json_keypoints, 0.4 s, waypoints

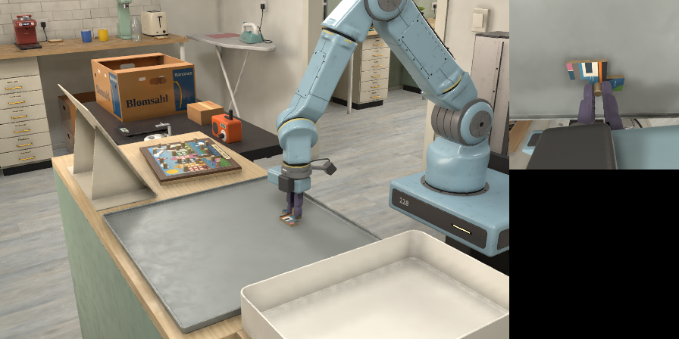R 501 -78 888, 0 -1 -100, 19 -98 1, 10. Base. Camera 1133 840 1417, -46 -81 -36, -86 50 -2
{"arm": {"points": [501.1, -76.8, 1008.1, 497.6, -62.7, 888.0, 503.5, -92.6, 888.2]}, "base": [0.0, 0.0, 0.000]}

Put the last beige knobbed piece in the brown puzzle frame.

{"arm": {"points": [500.3, -88.9, 1043.7, 498.8, -79.4, 923.7, 501.5, -99.3, 923.8]}}
